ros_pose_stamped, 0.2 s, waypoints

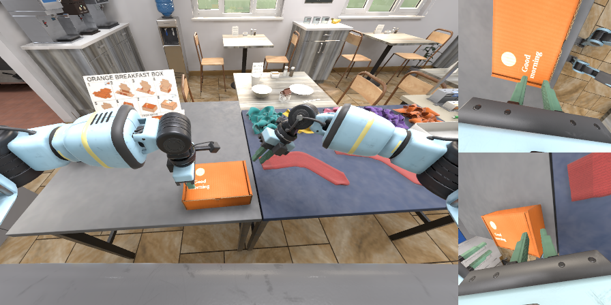R 528 -109 129, -4 50 -87, 9 -86 -50, 24. L 432 122 136, 5 2 -100, -99 -11 -5, 30. Base. Head 0 48. Camera 166 0 566, 67 0 -74, 0 -100 0
right_pose: {position: {x: 0.5280, y: -0.1089, z: 0.1285}, orientation: {x: -0.965, y: -0.049, z: 0.010, w: 0.258}}
right_gripper: {position: 0.0243}
left_pose: {position: {x: 0.4319, y: 0.1217, z: 0.1364}, orientation: {x: -0.746, y: 0.665, z: -0.014, w: 0.024}}
left_gripper: {position: 0.0300}
base: {forward: 0.0000, left: 0.0000, turn_left: 0.000}
head: {pan: 0.001, tilt: 0.837}

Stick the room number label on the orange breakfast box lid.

right_pose: {position: {x: 0.5262, y: -0.1084, z: 0.1288}, orientation: {x: -0.964, y: -0.049, z: 0.010, w: 0.260}}
right_gripper: {position: 0.0000}
left_pose: {position: {x: 0.4485, y: 0.1874, z: 0.1363}, orientation: {x: -0.749, y: 0.657, z: -0.047, w: 0.072}}
base: {forward: -0.0001, left: 0.0001, turn_left: 0.000}
head: {pan: 0.003, tilt: 0.835}
